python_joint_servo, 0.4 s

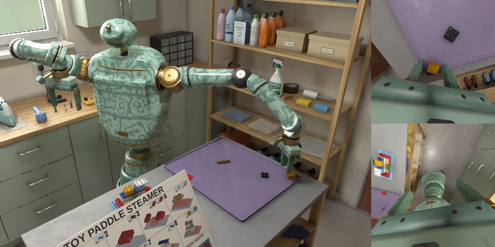R joints 129 27 -96 104 -96 112 -140, 403 -84 341, 0 0 -100, 0 -100 0, 110. L joints 47 103 -91 54 153 -70 -105, 138 787 68, 1 -1 -100, -88 -47 -1, 46. Torso joints 344. Base. Camera 1313 772 838, -83 -31 -45, -35 94 -1
right.servo_j([2.251, 0.470, -1.682, 1.818, -1.680, 1.949, -2.450])
right.gripper.move(0.110)
left.servo_j([0.813, 1.806, -1.592, 0.951, 2.674, -1.215, -1.828])
left.gripper.move(0.046)
torso.move(0.344)
base.move(0.000, 0.000, 0.000)

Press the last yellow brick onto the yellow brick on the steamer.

left.servo_j([0.846, 1.677, -1.732, 0.683, 2.849, -1.275, -2.006])
